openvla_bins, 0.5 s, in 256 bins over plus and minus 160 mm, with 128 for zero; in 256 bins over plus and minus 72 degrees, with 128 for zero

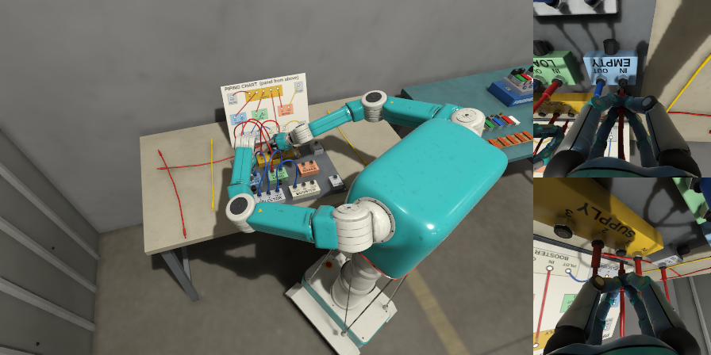R 23 -144 1352, -59 15 80, -81 -9 -58, 1, tips 0 -3 120, 6 0 123, 0 12 121, -12 0 121. L -89 -35 1263, -5 38 92, -50 79 -35, 4, tips 0 7 122, 7 0 123, 0 -10 122, -10 0 122. Base. Camera 1075, 1 -62 -79

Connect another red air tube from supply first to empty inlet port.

125 130 133 127 130 126 0 128 128 128 128 128 128 128 128 128 128 128 128 128 131 131 121 127 129 0 128 128 128 128 128 129 127 128 129 128 128 129 128 128 128
